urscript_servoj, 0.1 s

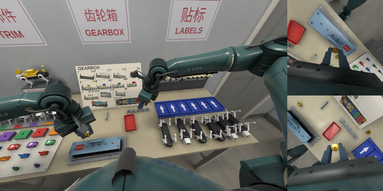R joints 106 33 -107 112 -85 60 -164, 435 -45 183, 15 27 -95, 87 -49 0, 23. L joints 88 58 -93 131 -94 88 103, 340 201 142, 0 0 -100, -50 87 0, 22. Torso joints 399. Base. Head -8 42. Camera 113 -11 534, 74 -10 -67, -14 -99 0
servoj([1.8480, 0.5737, -1.8706, 1.9464, -1.4897, 1.0519, -2.8543]) # right
rq_move(202) # right
servoj([1.5304, 1.0058, -1.6165, 2.2796, -1.6424, 1.5281, 1.7968]) # left
rq_move(203) # left
set_torso([0.399])
set_base([0.000, 0.000, 0.0000])
set_head([-0.1391, 0.7314])

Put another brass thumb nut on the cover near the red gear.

servoj([1.8477, 0.5733, -1.8705, 1.9451, -1.4889, 1.0521, -2.8554]) # right
rq_move(254) # right
servoj([1.5302, 1.0057, -1.6166, 2.2784, -1.6421, 1.5281, 1.7957]) # left
rq_move(255) # left
set_base([-0.004, 0.032, -0.0019])
set_head([-0.1396, 0.7293])
